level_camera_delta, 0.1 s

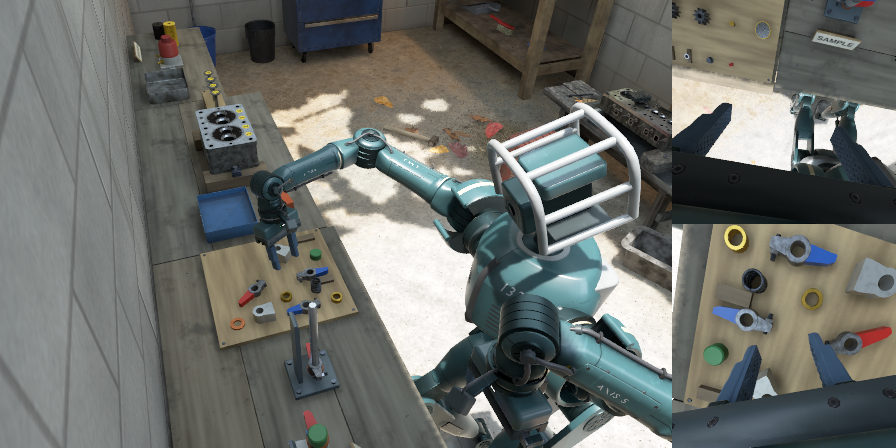R -129 954 984, 16 98 -15, -66 -1 -75, 54. L 212 688 382, 0 100 0, -29 0 96, 110. Base. Camera 1844, 0 65 76, 100 0 0

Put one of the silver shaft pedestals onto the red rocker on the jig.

R483500548509480511500 L500500500 B500500500
